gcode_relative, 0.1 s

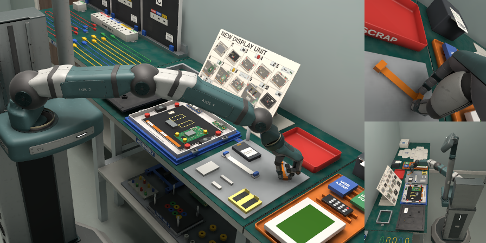R 577 599 22, 3 -2 -100, 63 78 0, 4, tips 15 33 125, 16 61 127, 6 43 74. Base. Camera 1211 -371 900, -65 54 -53, 62 79 4

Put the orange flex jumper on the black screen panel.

G91 G1 X0.0 Y0.0 Z0.0 A0.0 B0.0 C0.0 S0.0
M100 (thumb) 0.0 3.2 -0.7
M100 (index) 0.0 -2.5 -0.6
M100 (middle) 0.0 0.0 -3.1
